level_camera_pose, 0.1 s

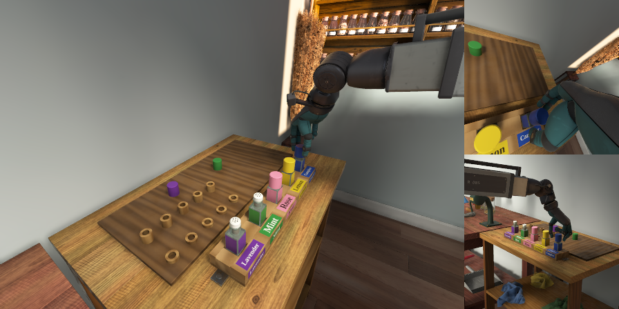R 192 272 554, 2 99 -17, -10 17 98, 42, tips 15 19 122, 24 76 123, 6 76 122, -8 32 78, -18 32 70. Camera 367, -1 46 89, 100 2 0
R548568388502599483490517598042t500500500i500500500m500500500r500500500l500500500

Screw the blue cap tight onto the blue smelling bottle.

R548568389508599485445517582042l500501501
